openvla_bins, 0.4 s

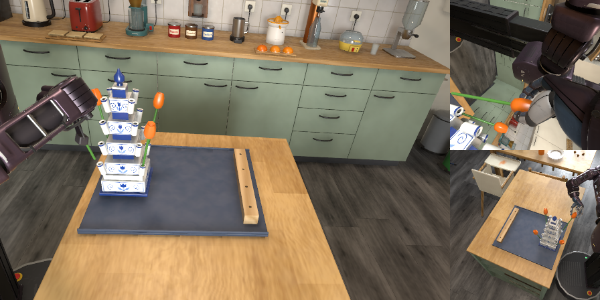R -372 -94 777, -1 -7 100, -100 -1 -1, 25, tips 13 21 104, 20 59 105, 5 60 105, -9 36 47, -18 35 43. Base. Camera 1534, 9 -84 -54

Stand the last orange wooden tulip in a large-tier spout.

134 135 134 128 128 128 34 128 128 128 128 128 128 128 128 128 128 128 128 128 128 128 128 128 128
